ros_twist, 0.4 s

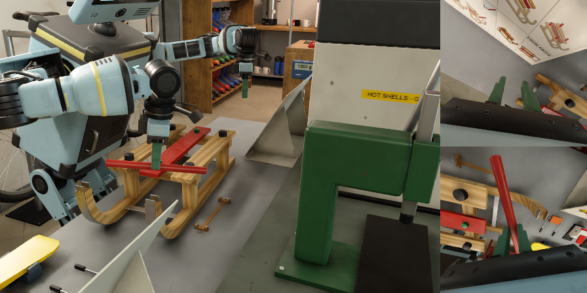R 452 -326 1042, -14 1 -99, 47 -88 -8, 16. L 454 335 1053, -1 0 -100, 33 -94 0, 33. Base. Camera 915 -1079 1436, -34 86 -38, 93 37 1

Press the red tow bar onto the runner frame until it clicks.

right_twist: {linear: {x: -0.102, y: -0.101, z: 0.042}, angular: {x: -0.10, y: -0.21, z: -0.67}}
right_gripper: {position: 0.000}
left_twist: {linear: {x: 0.000, y: 0.000, z: 0.000}, angular: {x: 0.00, y: 0.00, z: 0.00}}
left_gripper: {position: 0.033}
cmd_vel: {linear: {x: 0.000, y: 0.000}, angular: {z: 0.000}}
